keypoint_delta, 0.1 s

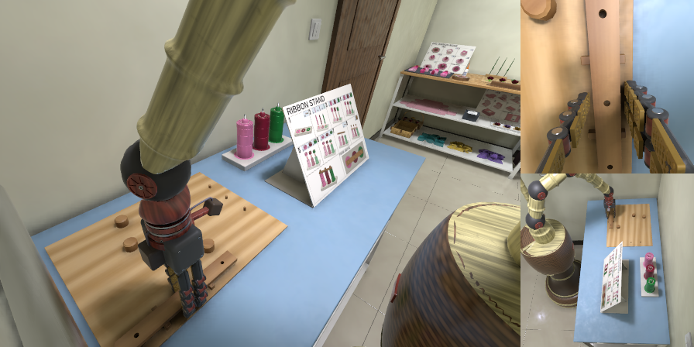R -119 452 264, 1 100 0, 76 -1 -65, 43. Base. Camera 1262, 3 55 83, 100 -5 0

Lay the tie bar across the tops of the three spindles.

R500500500516500486483500514 B500500500
